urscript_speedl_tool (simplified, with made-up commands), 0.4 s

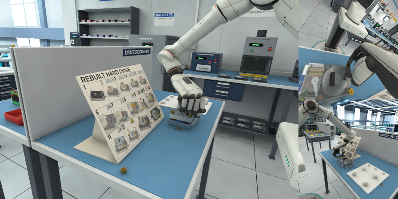R 196 314 737, 4 100 -2, 58 -4 -82, 1, tips 23 50 154, 26 82 156, 9 64 89, -15 61 79, -31 59 72. Base. Camera 369, 1 31 95, 100 -4 0

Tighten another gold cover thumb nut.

speedl(in_tool([0.001, -0.001, 0.000, 0.00, -0.02, 0.26]), a=5)
rq_move(255)
set_thumb([0.000, 0.000, 0.000])
set_index([0.000, 0.000, 0.000])
set_middle([0.000, 0.000, 0.000])
set_ring([0.000, 0.000, 0.000])
set_little([0.000, 0.000, 0.000])
set_base([0.000, 0.000, 0.000])
